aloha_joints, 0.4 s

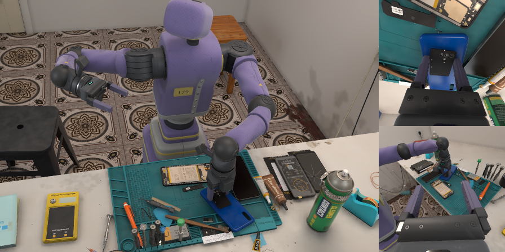R joints -56 46 90 130 -20 60 -62, 254 -259 226, 63 77 -7, 77 -63 0, 68. L joints 95 5 -79 61 77 -95 67, 470 -5 28, 4 1 -100, -22 98 0, 42. Torso joints 176. Camera 1097 -325 918, -70 24 -68, 25 97 8
[1.662, 0.094, -1.374, 1.066, 1.336, -1.659, 1.165, 0.61, -0.981, 0.800, 1.570, 2.270, -0.354, 1.042, -1.082, 1.00, 0.176]

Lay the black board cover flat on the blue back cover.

[1.669, 0.098, -1.420, 1.056, 1.374, -1.620, 1.170, 0.59, -0.981, 0.801, 1.569, 2.269, -0.355, 1.040, -1.083, 1.00, 0.176]
